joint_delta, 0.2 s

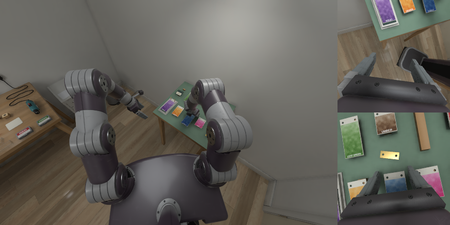R joints 0 22 56 82 -90 20 -49, 483 -263 28, 33 -33 -88, -71 -70 0, 75. L joints 2 41 5 102 43 40 69, 481 108 112, 2 -43 -90, -96 -26 10, 94. Torso joints 716. Base. Camera 14 -9 761, 56 -7 -83, -13 -99 0

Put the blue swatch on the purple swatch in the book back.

R500501498501502500498460 B500500500
